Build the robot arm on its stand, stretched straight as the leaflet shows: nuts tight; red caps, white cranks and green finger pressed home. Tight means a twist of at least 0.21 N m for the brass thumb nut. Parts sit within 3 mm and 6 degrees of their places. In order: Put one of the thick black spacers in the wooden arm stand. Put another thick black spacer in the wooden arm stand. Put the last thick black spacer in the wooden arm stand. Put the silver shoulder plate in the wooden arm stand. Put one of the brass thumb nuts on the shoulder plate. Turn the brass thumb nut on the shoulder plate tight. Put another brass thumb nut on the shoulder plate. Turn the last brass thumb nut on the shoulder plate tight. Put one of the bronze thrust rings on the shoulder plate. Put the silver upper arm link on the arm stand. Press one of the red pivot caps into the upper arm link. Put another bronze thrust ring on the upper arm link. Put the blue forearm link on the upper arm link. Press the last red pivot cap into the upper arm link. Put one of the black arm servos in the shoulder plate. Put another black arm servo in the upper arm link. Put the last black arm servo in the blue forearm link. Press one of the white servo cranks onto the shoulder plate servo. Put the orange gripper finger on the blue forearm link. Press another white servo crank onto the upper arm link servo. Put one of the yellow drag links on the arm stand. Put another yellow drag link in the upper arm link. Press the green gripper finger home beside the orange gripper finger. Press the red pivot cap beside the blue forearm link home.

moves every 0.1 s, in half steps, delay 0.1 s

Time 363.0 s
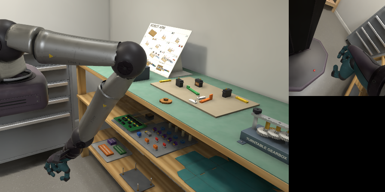C521 R427668460500600500410500544015t517526607i517568607m506544574r490540566l479539560e494542426

R498552498e500552500
R498550500e500552500
R498552500e500554498
R500556500e500556500
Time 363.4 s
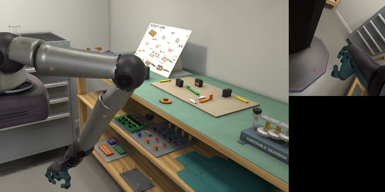C521 R427676460500600500410500544015t517526607i517568607m506544574r490540566l479539560e494550426

R500556500e500556500
R500554498e500554500
R498552498e500554500
R498556498e500556500
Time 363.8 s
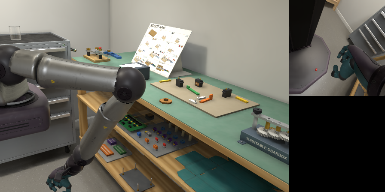C521 R427685460500600500410500544015t517526607i517568607m506544574r490540566l479539560e493559426

R498552500e500552500
R498544500e500546500
R500546500e502546500
R500552500e500552500
